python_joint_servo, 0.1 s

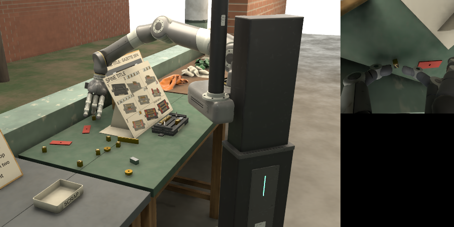R joints -25 75 23 48 -26 67 -149, 632 484 834, -12 24 -96, -96 21 17, 22, tips 0 -24 158, 30 125 157, 0 21 160, -30 125 157. Torso joints 816. Base. Camera -1080 676 1462, 88 -31 -35, -33 -94 0
arm.servo_j([-0.442, 1.314, 0.397, 0.843, -0.456, 1.165, -2.609])
arm.gripper.move(0.022)
arm.move_thumb(0.000, -0.024, 0.158)
arm.move_index(0.030, 0.125, 0.157)
arm.move_middle(0.000, 0.021, 0.160)
arm.move_ring(-0.030, 0.125, 0.157)
torso.move(0.816)
base.move(0.000, 0.000, 0.000)

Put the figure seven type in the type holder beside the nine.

arm.servo_j([-0.442, 1.339, 0.404, 0.832, -0.452, 1.147, -2.618])
arm.gripper.move(0.020)
